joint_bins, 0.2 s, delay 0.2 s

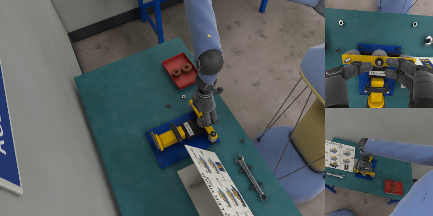R joints 109 36 -117 124 -69 5 81, 623 -155 128, 0 0 -100, -7 100 0, 29, tips 0 -27 159, 15 25 160, -15 25 160. Torso joints 751. Base. Camera 909 352 1182, -11 -50 -86, -93 35 -8

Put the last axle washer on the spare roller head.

131 138 123 119 127 131 109 53 128 128 128 128 128 128 128 128 128 127 128 128 128
